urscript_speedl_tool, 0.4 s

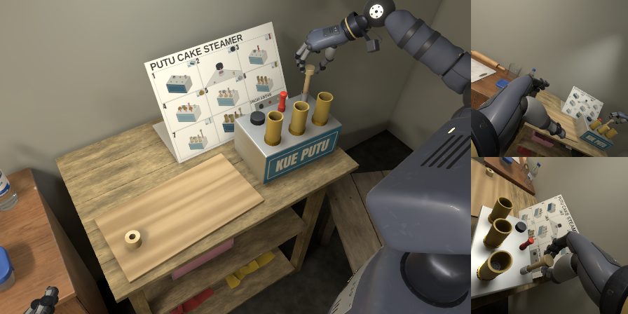R 217 621 882, -16 98 13, -99 -16 3, 23, tips 15 28 124, 23 65 125, 6 65 125, -10 43 56, -22 42 50. L -161 459 148, 37 32 87, 89 15 -43, 96, tips 15 12 123, 21 -106 124, 4 -106 125, -13 -107 122, -28 -104 102. Camera 859, 1 75 66, 100 -2 0

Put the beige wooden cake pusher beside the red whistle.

speedl(in_tool([0.002, -0.002, 0.012, 0.00, 0.00, 0.00]), a=5) # right
rq_move(186) # right
set_thumb([-0.003, -0.049, 0.013]) # right
set_index([0.002, 0.026, 0.006]) # right
set_middle([0.001, 0.026, 0.008]) # right
set_ring([0.000, 0.000, 0.000]) # right
set_little([0.000, 0.000, 0.000]) # right
speedl(in_tool([0.000, 0.000, 0.000, 0.00, 0.00, 0.00]), a=5) # left
rq_move(0) # left
set_thumb([0.000, 0.000, 0.000]) # left
set_index([0.000, 0.000, 0.000]) # left
set_middle([0.000, 0.000, 0.000]) # left
set_ring([0.000, 0.000, 0.000]) # left
set_little([0.000, 0.000, 0.000]) # left
